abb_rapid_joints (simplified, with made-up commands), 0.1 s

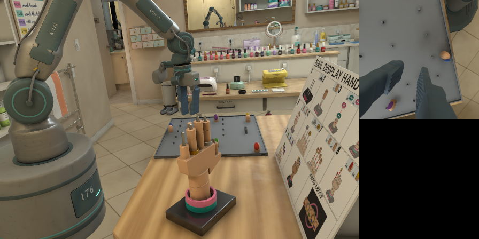R joints -42 26 111 0 43 -22, 403 334 965, 0 -1 -100, -90 44 0, 28. Torso joints 190. Camera 688 -659 1291, -29 90 -33, 96 27 -10
MoveAbsJ [-42.0,26.4,110.7,-0.5,43.3,-21.5], v10, fine, tool0;
g_MoveTo 27.9;
Set_torso [190.4];

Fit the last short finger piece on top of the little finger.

MoveAbsJ [-45.8,29.7,107.8,0.3,42.5,-18.4], v300, fine, tool0;
g_MoveTo 28.4;
